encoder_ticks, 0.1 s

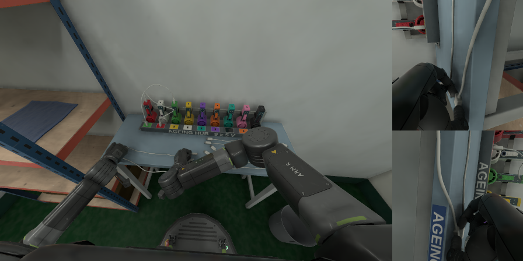R joints 71 -4 -115 99 16 -104 61, 397 44 2, 44 -61 -67, 81 59 0, 5, tips 18 32 105, 18 60 107, 7 45 62, -10 43 56, -22 42 51. L joints -14 43 -4 121 -7 -57 -3, 403 427 2, 28 69 -67, -93 38 0, 7, tips 17 -32 106, 18 -63 107, 7 -45 63, -10 -42 56, -22 -42 51. Torso joints 292. Base. Camera 89 7 579, 65 4 -76, 5 -100 0
2859,1998,739,3169,2229,865,2738,5,18,32,105,18,60,107,7,45,62,-10,43,56,-22,42,51,1886,2539,2006,3424,1969,1403,2013,7,17,-32,106,18,-63,107,7,-45,63,-10,-42,56,-22,-42,51,292,0,0,2048

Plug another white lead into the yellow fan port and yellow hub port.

2858,1999,740,3167,2229,866,2740,2,18,35,107,18,57,108,7,43,74,-10,40,67,-21,39,60,1885,2539,2007,3423,1968,1404,2014,3,18,-35,107,18,-60,108,7,-43,75,-10,-40,66,-21,-39,60,291,0,0,2048
